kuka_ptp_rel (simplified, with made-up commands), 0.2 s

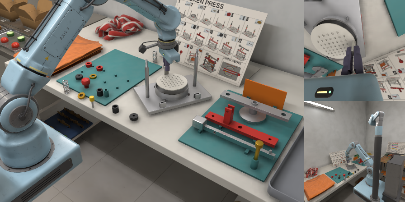R joints 8 44 -6 85 -12 61 -1, 632 -115 948, -1 0 -100, 51 86 -1, 4. Torso joints 533. Base. Camera -251 -755 1580, 63 51 -59, 62 -78 -2

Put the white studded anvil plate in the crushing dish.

PTP_REL {A1 0.00, A2 0.67, A3 0.11, A4 0.61, A5 0.61, A6 -1.86, A7 0.58}
GRIP(0.0)
